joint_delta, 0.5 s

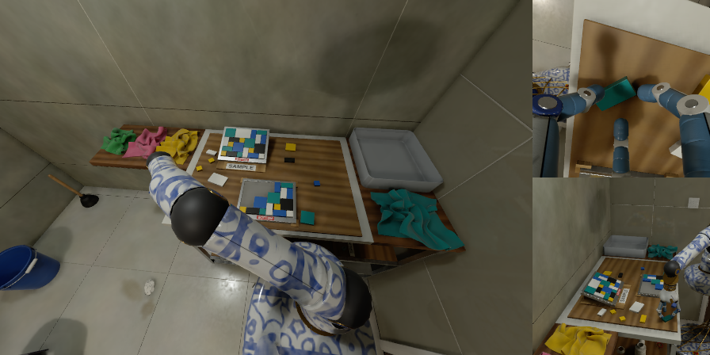R joints -79 54 -32 71 28 63 60, 336 508 54, 1 0 -100, 97 -25 1, 42, tips 0 -29 147, 25 14 147, -25 15 147. Torso joints 527. Base. Head 6 53. Camera 14 159 703, 60 6 -80, 11 -99 0

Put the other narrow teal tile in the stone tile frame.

R502513508509505477496501i500500500m500500500 B500500500
